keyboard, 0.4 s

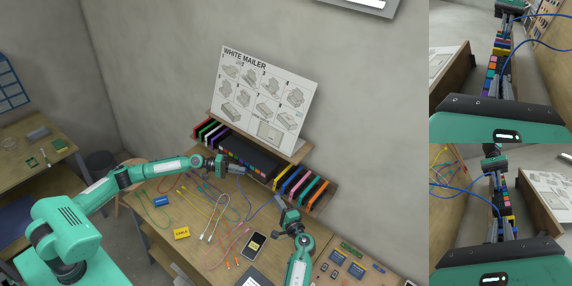R 245 991 708, -33 0 94, 0 -100 0, 11. L 115 989 862, 96 0 -27, 0 100 1, 8. Base. Camera 1256, -1 69 72, 100 1 0

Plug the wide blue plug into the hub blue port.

R> d11 r3 w1 x11 L> x8
